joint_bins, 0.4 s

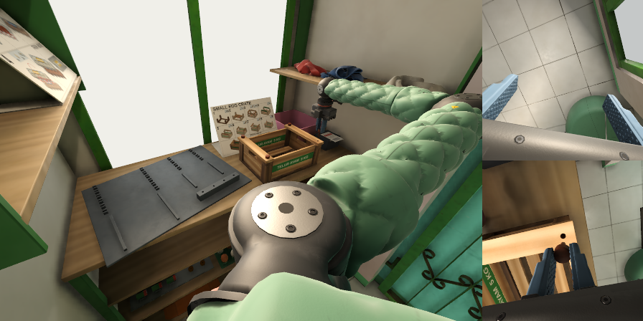R joints 82 133 -92 80 91 -82 -100, -12 -1100 218, -6 -7 -100, -74 67 0, 19. L joints -15 76 -4 137 58 -91 60, 456 466 52, 6 17 -98, 25 -96 -15, 110. Torso joints 703. Base. Head -72 34. Camera 79 -87 661, 26 -78 -56, -95 -31 0

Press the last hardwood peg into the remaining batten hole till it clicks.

128 128 127 127 127 129 128 1 128 128 128 128 128 128 128 255 128 128 128 128 128 128
